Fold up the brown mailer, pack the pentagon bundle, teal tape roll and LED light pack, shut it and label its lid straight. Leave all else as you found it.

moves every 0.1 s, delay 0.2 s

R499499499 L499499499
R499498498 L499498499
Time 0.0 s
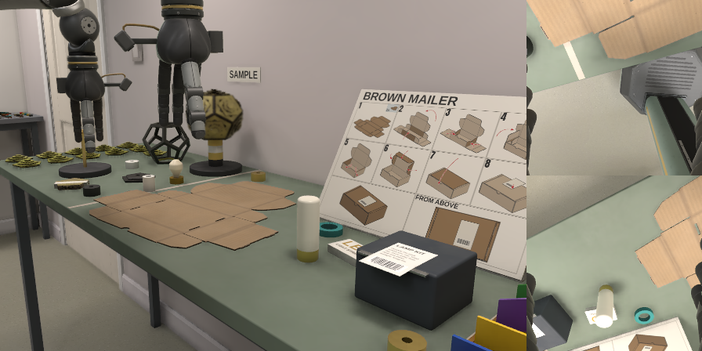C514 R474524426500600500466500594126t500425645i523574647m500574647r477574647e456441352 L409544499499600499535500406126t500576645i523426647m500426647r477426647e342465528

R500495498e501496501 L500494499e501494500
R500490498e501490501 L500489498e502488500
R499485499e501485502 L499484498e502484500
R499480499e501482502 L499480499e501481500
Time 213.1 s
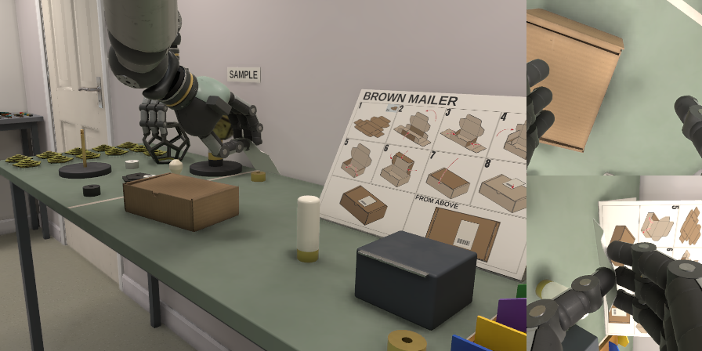C514 R493534448556555562537416541000t500492644i523504646m500506647r477503645e481463333 L447540522500600500538500593099t500559645i523442647m500442646r477442646e381435531

R467504543500498501500m500494498e494520545
R467503541500497500500e491519543
R467503541499497500500e488521542
R467504542i500499500e484521544
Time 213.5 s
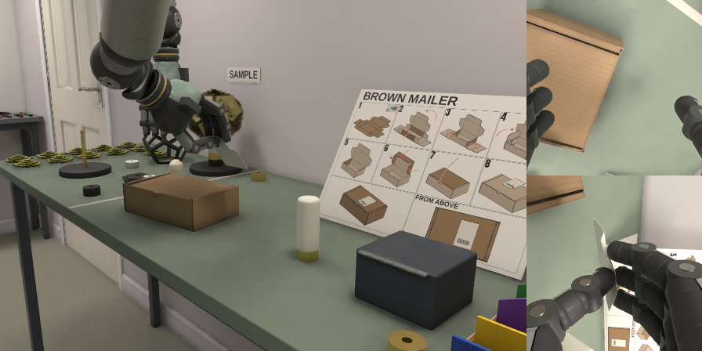C514 R478536468553556563537417543000t500492644i523504646m500506647r477503645e480471353 L447540522500600500538500593099t500559645i523442647m500442646r477442646e381435531

R471507537500498501500
R475510531r500499500
R483513520500499500500
R490515511500499500500
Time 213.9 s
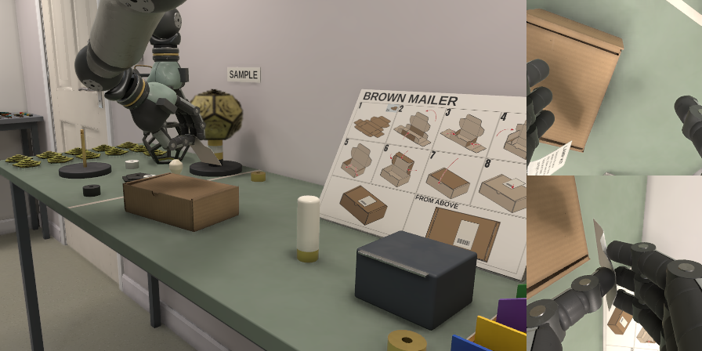C514 R465538486551557564536418545000t500492644i523504646m500506647r477503645e474479371 L447540522500600500538500593099t500559645i523442647m500442646r477442646e381435531

R495512506t500504499
R498508502
R498503500
R499500499m500494497
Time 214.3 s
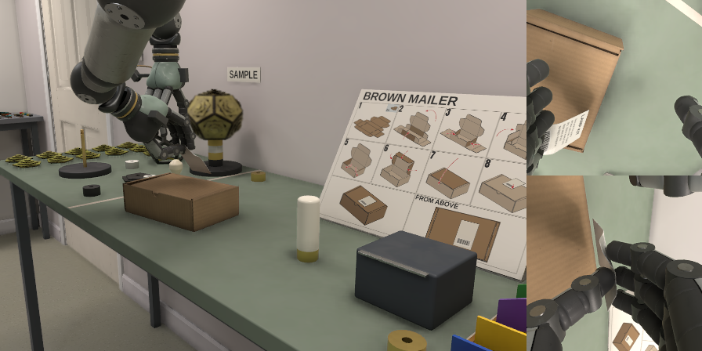C514 R459544493550558565535418545000t500492644i523503645m500506647r477503645e470482379 L447540522500600500538500593099t500559645i523442647m500442646r477442646e381435531

Ri500499500m500493497
Rr500499500
hold
hold
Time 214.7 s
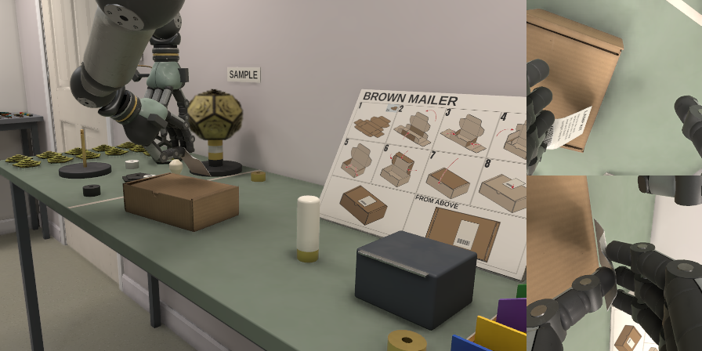C514 R459546494550558565535418546000t500492644i523503646m500506647r477503645e469482380 L447540522500600500538500593099t500559645i523442647m500442646r477442646e381435531

R500499498
R501499497
hold
hold
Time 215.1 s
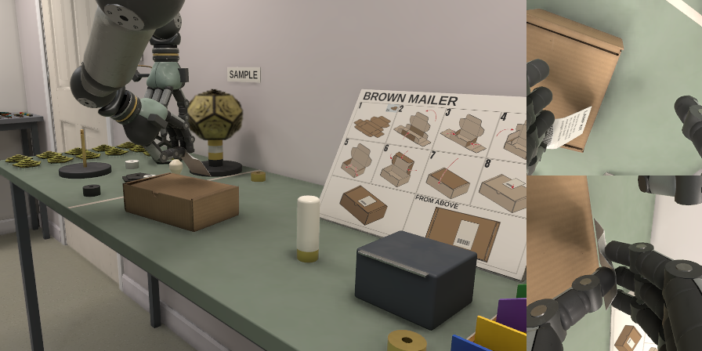C514 R459546493550558565535418546000t500492644i523503646m500506647r477502645e469482380 L447540522500600500538500593099t500559645i523442647m500442646r477442646e381435531

hold
R499503498 L510503498501503500500
R498507497 L521507497501506499500
R498510496e499499504 L529511495502509499500
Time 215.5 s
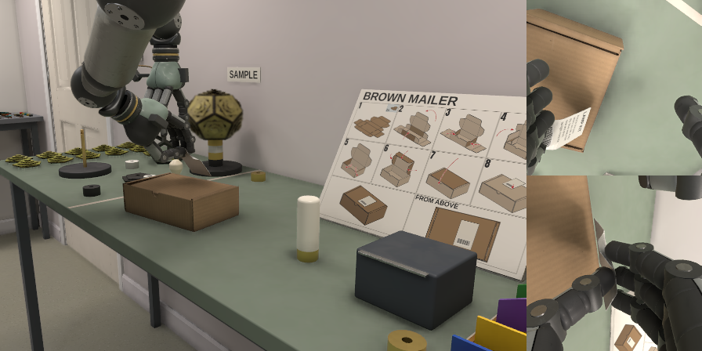C514 R459546493550558565535418545000t500492644i523503646m500506647r477502645e469482379 L447540522500600500538500593099t500559645i523442647m500442646r477442646e381435531

R498510496e499499504 L533513495502510499500
R497510495e499500503 L533513495502510499500
R495510494 L531513494502510499500
R494509493 L528512493502509498500
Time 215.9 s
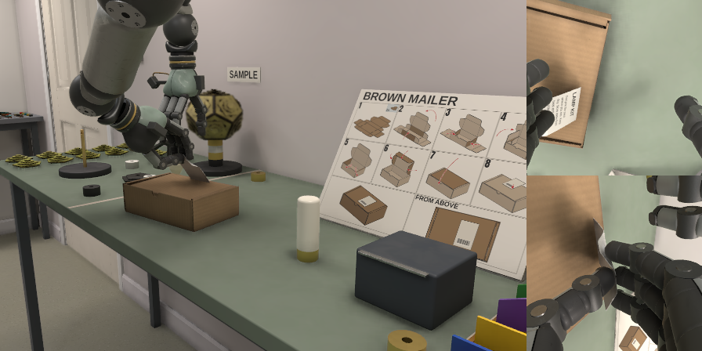C514 R459550492550557565535418545000t500492644i523503646m500506647r477502645e469481380 L459545521501600502549498587099t500559645i523442647m500442646r477442646e392438524

R495509493 L523513492502507498500
R495509494 L514514489501504499500
R496510494 L506515485
R496510495 L503513486
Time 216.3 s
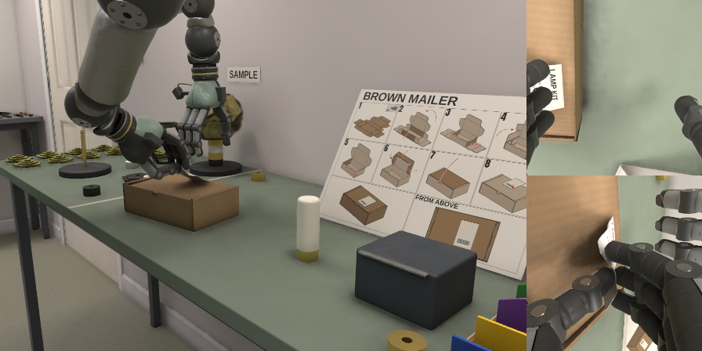C514 R457554490550557565535418545000t500492644i523502645m500506647r477502645e469482381 L471551519503600504560495580099t500559645i523442647m500442646r477442646e403443515

R496510496 L501511488
R497510496 L500505493
R498508497 L499501497
R499505498
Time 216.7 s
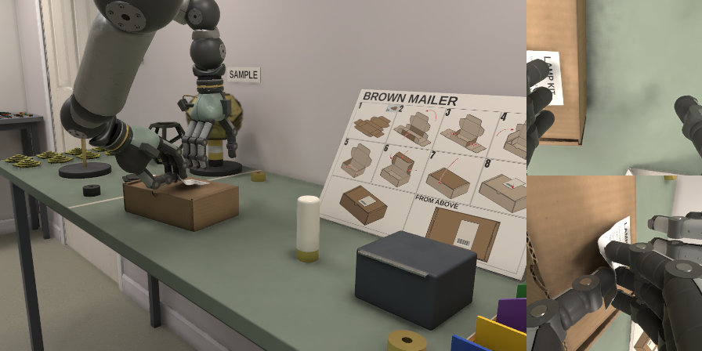C514 R456559488550557565535418545000t500492644i523502645m500506647r477502645e468483382 L474557514503600504561495579099t500559645i523442647m500442646r477442646e406448511

R499502498
hold
hold
Rt500503499m500494498 L498503499
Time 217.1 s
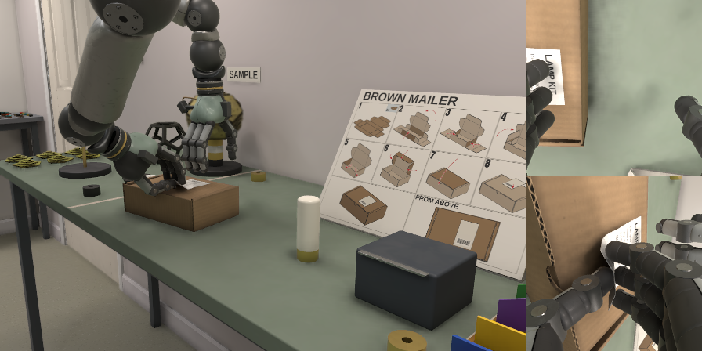C514 R455561488550557565535418545000t500492644i523503646m500506647r477503646e467483383 L474558513503600504561495579099t500559645i523442647m500442646r477442646e406448511

Rt500501500m500498499 L497507498
R500499499t500499500i500501500m500501500r500501500 L497508498
L497507498
R500498500t500499500i500502500m500501500r500502500 L498506498
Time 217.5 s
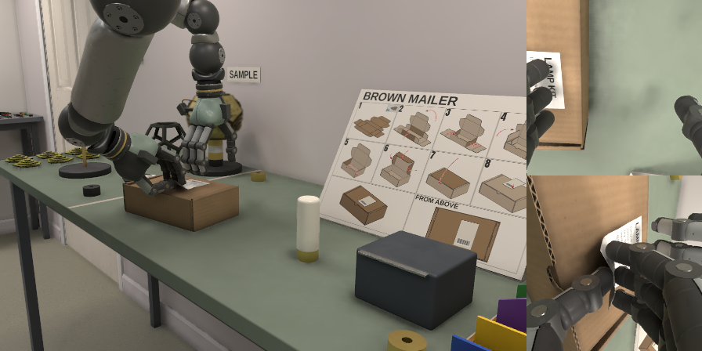C514 R455561488550557565535418545000t500492644i523503646m500506647r477503646e467483383 L473560513503600504561495579099t500559645i523442647m500442646r477442646e406449511

Rt500498500m500501500 L498505498
Rt500496500i500504500m500503500r500503500 L498505498
R499498499t500492500i500508500m500507500r500509500 L498504498
Rt500488500i500511501m500509500r500511501 L499502498
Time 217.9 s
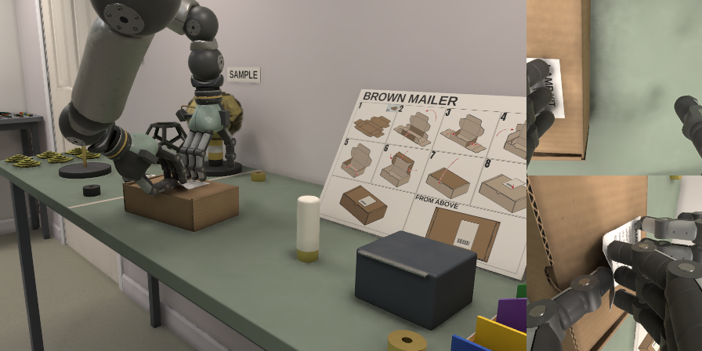C514 R455561488550557565535418545000t500491645i523504646m500508647r477504646e467483383 L473563513503600504561495579099t500559645i523442647m500442646r477442646e406451511

R500498499t500488500m500507500
Rt500489500
R499500498
Rt500492501
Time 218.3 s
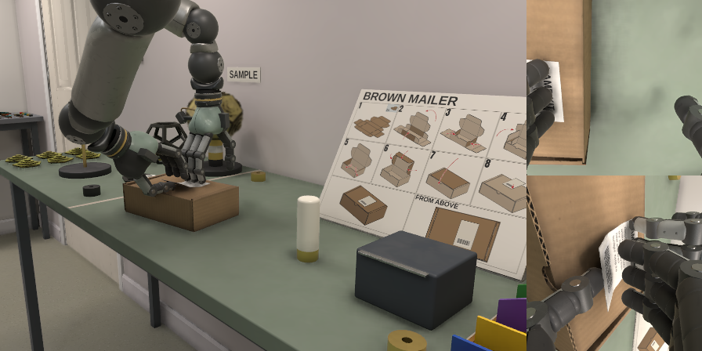C514 R455560488550557565535418545014t500483644i523514646m500515647r477514646e467483383 L472564513503600504561496579099t500559645i523442646m500442646r477442646e407452510

Rr500501500
hold
R498501496t500495502 L499501499
R497500495 L499502499
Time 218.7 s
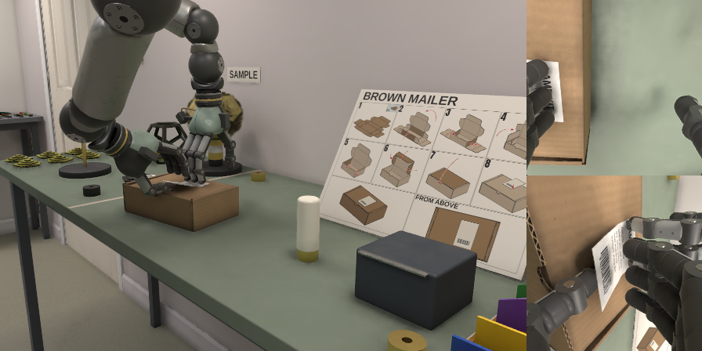C514 R455560488550557565535418545020t500479644i523516647m500517647r477516647e467483382 L472564513503600503561496579100t500559645i523442646m500442646r477442646e407452510

R496500493
R495500492t500497501 Li500502501m500501501
R494500492 L499502499m500502501
R493500492t500498501e501498499 Li500504501m500503501r500501501
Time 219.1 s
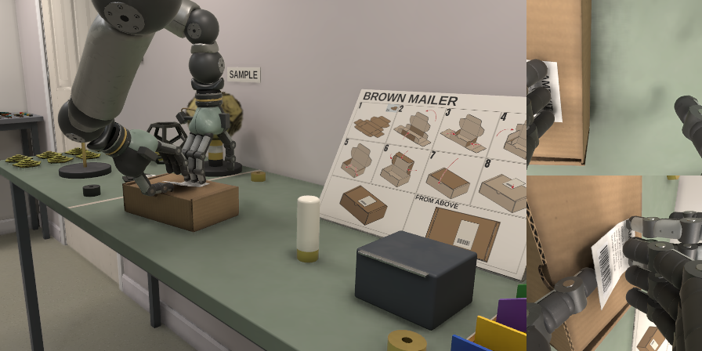C514 R455560488550557565535418545021t500478645i523516647m500517647r477516647e468483382 L472564513502600503561496580101t500559645i523440646m500441646r477442646e407452510

R492500490e501498499 Li500506501m500505501
R492500489t500499501e502498498 Li500507501m500506501
R490500487t500499500e502499497 Lr500503501
R487500484t500500499e502498498 Li500508502m500507501r500504501
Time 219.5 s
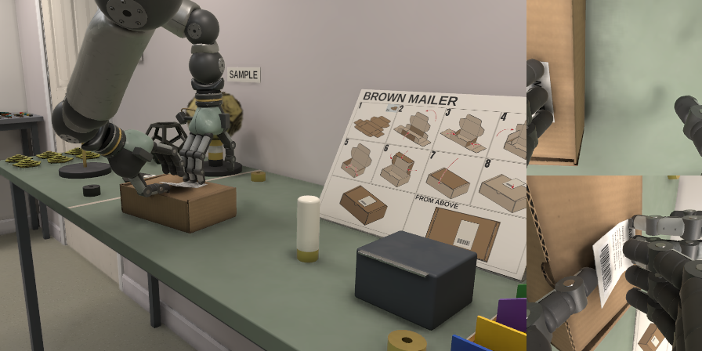C514 R453560485550557565535418545021t500478646i523516647m500517647r477516647e468482382 L472564512502600502560497580103t500559645i523439646m500439646r477440646e407452510

R486500481e503495499
R484502480e502495502 Lm500506501r500504500
R488510484t500499500e499497505 Li500507501m500505501
R493518491t500502500e494503509 Li500507501r500503500
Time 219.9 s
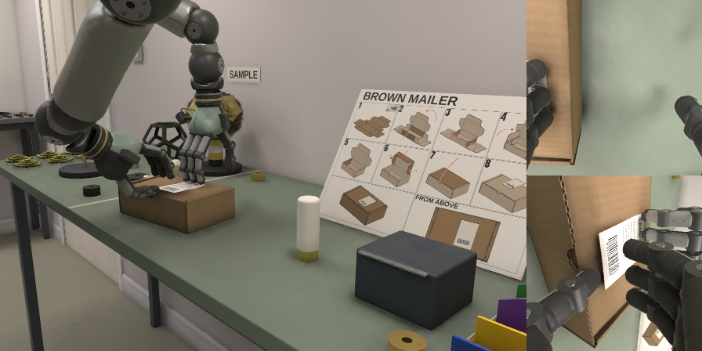C514 R448560479550557565535418545019t500480645i523516647m500517647r477516647e469480382 L472564512502600502560497580100t500560645i523441646m500442646r477441647e407452510

R496523495t500503500e492507508
R497523497e491510507 Li500507501
R501518501e493509503
R503515503m500496499e495509499 Li500507501r500499500
